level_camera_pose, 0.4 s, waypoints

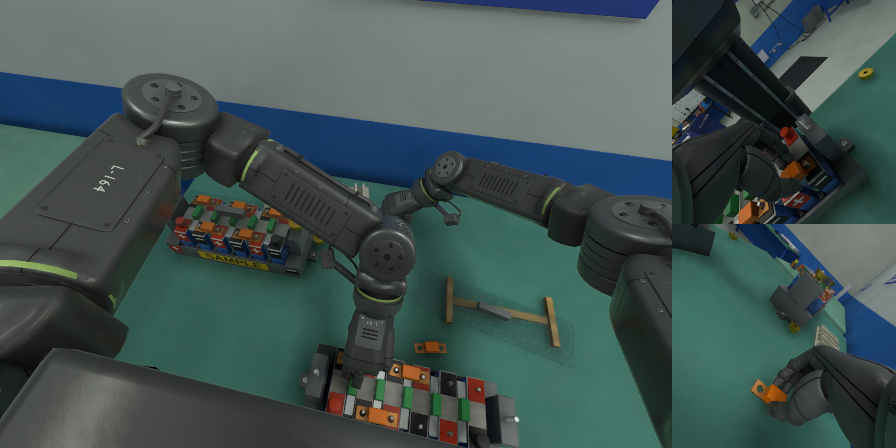R 132 598 403, 0 100 0, -100 0 4, 15, tips 13 24 105, 21 52 106, 5 52 106, -9 34 55, -18 33 50. L 31 501 98, 1 100 -3, 23 2 97, 18, tips 13 -23 105, 20 -54 105, 5 -53 106, -9 -36 47, -18 -35 43. Base. Head 12 55. Camera 1468, 0 82 57, 100 0 0
R533649351500600500400500504015t500500500i500500500m500500500r500500500l500500500 L508625274501600497523502597018t500500500i500500500m500500500r500500500l500500500 B500500500 E500500

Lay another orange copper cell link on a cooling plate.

R533648351500600500400500504000t501515496i498494497m499494497r500500497l501500498 L514617276501600498520502598026t500505500i500495500m500493500r500502505l500501504 E501500
